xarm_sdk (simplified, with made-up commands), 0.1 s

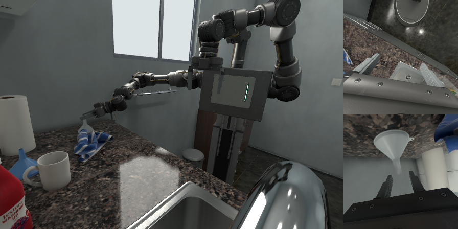R 535 -710 90, 60 -71 -37, 76 65 -1, 44. L 451 -73 314, 0 0 -100, 0 100 0, 110. Camera 1088 99 396, -86 -41 -29, -45 89 7
right.set_servo_cartesian([535.3, -709.6, 89.9, -179.1, 68.0, 131.0])
right.set_gripper_position(344)
left.set_servo_cartesian([451.5, -72.5, 314.4, 179.9, 0.0, 180.0])
left.set_gripper_position(850)

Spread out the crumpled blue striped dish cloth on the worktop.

right.set_servo_cartesian([537.3, -711.0, 130.8, -168.8, 66.4, 142.5])
left.set_servo_cartesian([451.4, -72.3, 314.4, 180.0, 0.0, 180.0])
